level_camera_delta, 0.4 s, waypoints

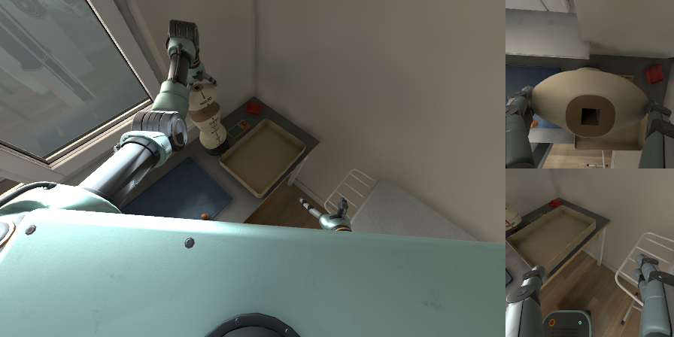R 259 624 168, 3 63 77, 100 1 -4, 126, tips 0 -75 146, 12 74 147, -12 74 147. L -227 512 602, -11 99 11, 69 0 72, 126, tips 0 86 139, 12 -83 141, -12 -82 141. Base. Head 4 64. Camera 896, 0 90 44, 100 0 0

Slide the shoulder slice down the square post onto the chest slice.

R500500500t500500500i500500500m500500500 L500511499t500468510i500529509m500524508 B500500500
